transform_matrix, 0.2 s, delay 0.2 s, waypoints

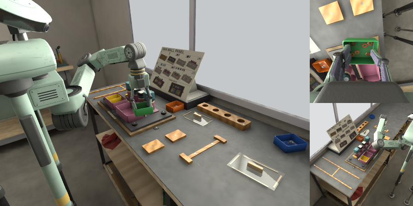R 526 -49 149, 0 -1 -100, -96 27 -1, 59. Base. Camera 163 -751 514, 48 77 -42, 83 -55 -7
matrix: -0.268 -0.963 0.004 0.526 -0.963 0.268 -0.008 -0.049 0.006 -0.006 -1.000 0.149; gripper: 0.059
base: 0.000 0.000 0.000

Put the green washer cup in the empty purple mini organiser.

matrix: -0.185 -0.983 -0.001 0.524 -0.983 0.185 -0.001 0.014 0.001 0.000 -1.000 0.148; gripper: 0.060
